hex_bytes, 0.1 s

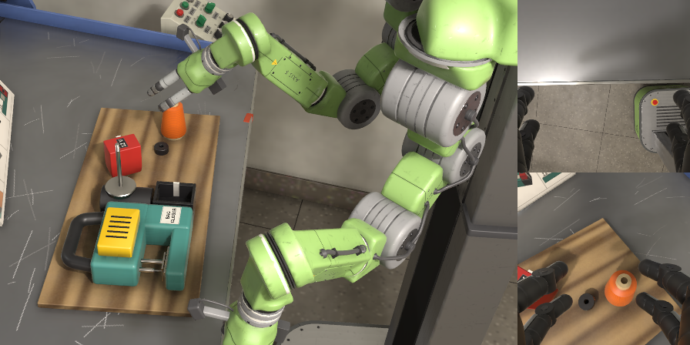R -121 856 1223, -57 73 39, 57 1 82, 66, tips 18 -41 147, 18 41 147, -18 40 147, -18 -41 147. L 19 921 612, -20 98 1, 11 1 99, 126, tips 18 74 147, 18 -74 147, -18 -74 147, -18 74 147. Base. Camera 1008, 4 66 75, 100 -6 0

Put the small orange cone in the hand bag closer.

82F85185E7D880C82979B800800800800800800800800800800800800800800800800800800000800800800800800800800800800800800800800800800
